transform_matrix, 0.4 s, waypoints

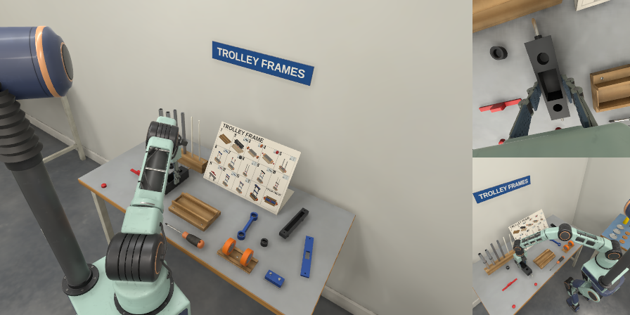R 440 521 51, 0 0 -100, 23 -97 0, 49. Base. Camera -105 -427 974, 58 56 -60, 72 -69 6
matrix: 0.974 0.227 -0.005 0.440 0.227 -0.974 0.002 0.521 -0.004 -0.003 -1.000 0.051; gripper: 0.049
base: 0.000 0.000 0.000

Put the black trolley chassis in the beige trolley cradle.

matrix: 0.974 0.227 -0.004 0.440 0.227 -0.974 0.004 0.521 -0.004 -0.005 -1.000 0.058; gripper: 0.037
